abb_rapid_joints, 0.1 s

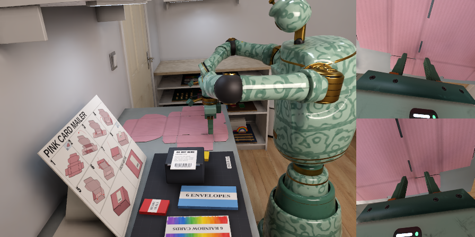R joints 110 52 -108 118 119 -90 91, 436 -215 33, 0 6 -100, 0 -100 -6, 45. L joints 106 19 -102 106 119 -89 111, 434 24 34, 1 -8 -100, -1 -100 8, 45. Torso joints 290. Base. Camera 463 1157 546, 9 -92 -37, -100 -7 -7
T_ROB_R: MoveAbsJ [110.0,52.0,-108.3,118.2,119.0,-89.6,90.8], vmax, fine, tool0;
T_ROB_R: g_MoveTo 44.5;
T_ROB_L: MoveAbsJ [105.5,19.5,-101.9,105.7,119.2,-88.9,111.1], vmax, fine, tool0;
T_ROB_L: g_MoveTo 44.6;
Set_torso [289.6];
Set_base [0.0,0.0,0.0];

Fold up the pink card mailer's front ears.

T_ROB_R: MoveAbsJ [110.9,60.0,-109.2,123.9,118.6,-91.2,89.3], vmax, fine, tool0;
T_ROB_L: MoveAbsJ [106.5,26.5,-103.1,115.0,117.7,-88.2,113.1], vmax, fine, tool0;
Set_base [0.3,0.0,0.0];
